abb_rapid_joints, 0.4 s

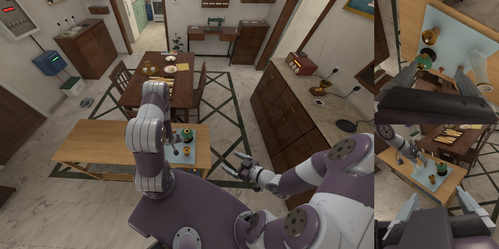R joints 14 5 49 130 -77 -56 -7, 309 -63 386, 34 75 -56, 92 -39 4, 94. L joints 24 25 50 114 -15 -33 26, 350 286 235, 40 3 -92, -55 81 -22, 94. Torso joints 938. Base. Camera 8 33 1005, 53 26 -81, 44 -90 0
T_ROB_R: MoveAbsJ [13.8,4.9,48.9,130.2,-77.1,-56.5,-7.2], vmax, fine, tool0;
T_ROB_R: g_MoveTo 94.0;
T_ROB_L: MoveAbsJ [24.4,25.0,50.0,114.4,-15.1,-32.7,26.4], vmax, fine, tool0;
T_ROB_L: g_MoveTo 94.0;
Set_torso [938.3];
Set_base [0.0,0.0,0.0];

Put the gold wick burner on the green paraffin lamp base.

T_ROB_L: MoveAbsJ [19.2,29.8,45.3,112.4,-11.5,-25.9,55.7], vmax, fine, tool0;
Set_base [-0.1,-0.1,0.0];
